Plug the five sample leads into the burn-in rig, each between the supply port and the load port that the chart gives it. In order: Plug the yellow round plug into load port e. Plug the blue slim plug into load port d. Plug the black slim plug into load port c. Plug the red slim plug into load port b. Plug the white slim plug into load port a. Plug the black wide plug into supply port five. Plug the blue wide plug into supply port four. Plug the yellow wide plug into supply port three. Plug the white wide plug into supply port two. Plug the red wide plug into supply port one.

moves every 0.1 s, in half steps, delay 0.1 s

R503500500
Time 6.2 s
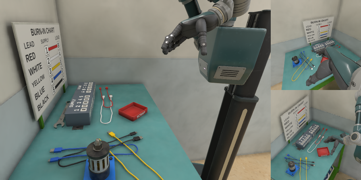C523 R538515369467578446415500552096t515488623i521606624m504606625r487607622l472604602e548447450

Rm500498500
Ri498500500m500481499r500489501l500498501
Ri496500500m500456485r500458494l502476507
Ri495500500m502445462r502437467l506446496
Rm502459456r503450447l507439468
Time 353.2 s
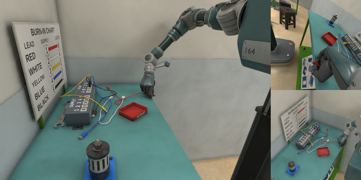C523 R531594450515599495471500404000t518534606i519552607m507545563r490543556l478541551e580486486

R519502505506476521500r500500501l500500501
R520506504505476522500t500503499i501496499
R517508504505478522500
R516508503503480521500
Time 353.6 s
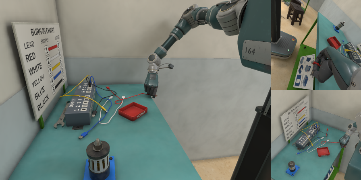C523 R535595452500600500488500401000t518534606i519552608m507545563r490543557l478541552e583484486

R513508503502484520500
R512508502502488517500
R507504501501492511500
hold
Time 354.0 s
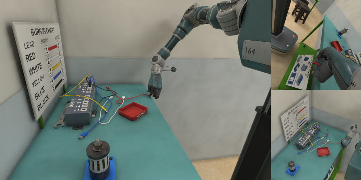C523 R536597453486599500499500400000t518534606i520552608m507545564r490543557l478541552e586483486

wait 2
Rt500501499i500498499
Rt500500499i500499500
Rt500499500i500501500
Rt500498500i500502500
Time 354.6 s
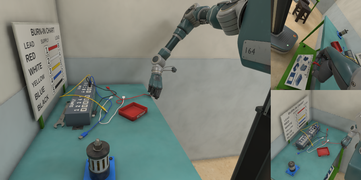C523 R536597453486599500499500400000t518534606i520552608m507545564r490543557l478541552e586483486

Rt500497500i500503500
Rt500497500i500503500
Rt500493501i499511500m500499504r500499502l500499502
Rt499492500i498512499m500500506r500500504l500500503
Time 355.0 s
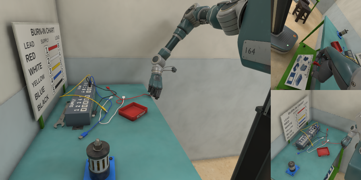C523 R537597453486599500499500400005t518530606i519556608m507545564r490543557l478541552e586483486

Rt499496500m500500506r500500504l501498505
Rt500500499m500500506r500500504l500500503
Rt500502500m500499505l500500502
Rr500500502l500500502
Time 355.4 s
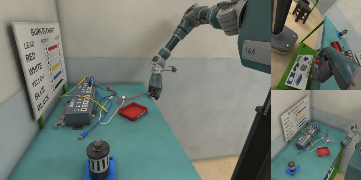C523 R537597453486599500499500400015t517525606i518567608m507544572r490542562l478540556e586483486

R501498498r500500502
R501496498
R501494498r500499501l501500501
R501494498r500499501
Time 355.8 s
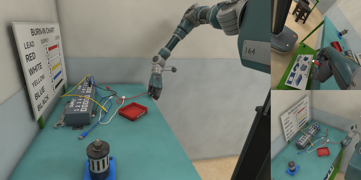C523 R537597453486599500499500400014t517526607i518567608m507543574r490542564l478540558e586482486

R501494498l500499501
R500494497r500499501l500499501
hold
hold
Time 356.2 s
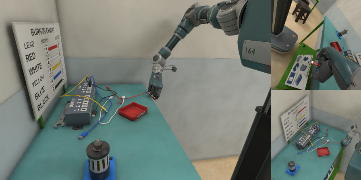C523 R537596453486599500499500400014t517526607i518567608m507543574r490541565l478539559e586482486

R501498498
hold
hold
hold
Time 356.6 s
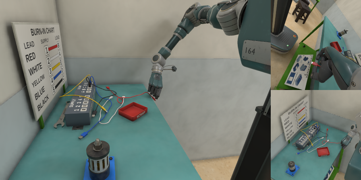C523 R537595453486599500499500400014t517526607i518567608m507543574r490540566l479539560e587482486

hold
hold
hold
hold
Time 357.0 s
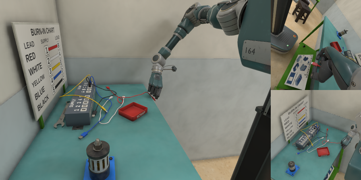C523 R536595453486599500499500400014t517526607i518567608m507543574r490540566l479539560e587482486

hold
hold
hold
hold
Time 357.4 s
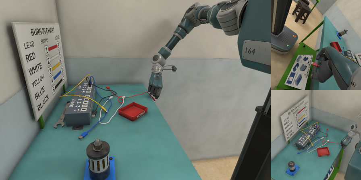C523 R536595453486599500499500400014t517526607i518567608m507543574r490540566l479539560e587482486

hold
R500500497502500501500t500501500
R499502494506504502500t500503499i500497499l500500499
R498506493510506503500t500502500i500498500l501500500
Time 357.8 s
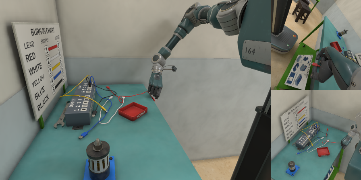C523 R536595453486599501499500400014t517526607i518567608m507543574r490540566l479539560e587482486

R498508493512508505500t500503499i500497499l500500499
R497510495510508506500t501500500i500500501l500500501
R497508495507506504500
R497506497t500499501
